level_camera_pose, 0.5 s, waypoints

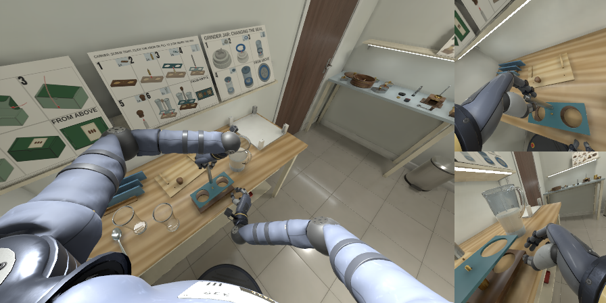R 40 734 375, -42 52 75, 76 -25 60, 14, tips 15 32 125, 23 61 126, 7 61 125, -10 40 66, -21 39 60. L -84 542 405, 0 100 0, 93 0 -36, 10, tips 15 -35 124, 24 -58 126, 7 -61 125, -10 -43 56, -22 -42 51. Base. Head 11 48. Camera 778, 0 74 67, 100 0 0
R510684344458552575576475560014t500500500i500500500m500500500r500500500l500500500 L479635351500600500593500464010t500500500i500500500m500500500r500500500l500500500 B500500500 E500500

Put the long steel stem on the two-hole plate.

L479637351500600500593500464000t502489497i498506498m500506498l501500500
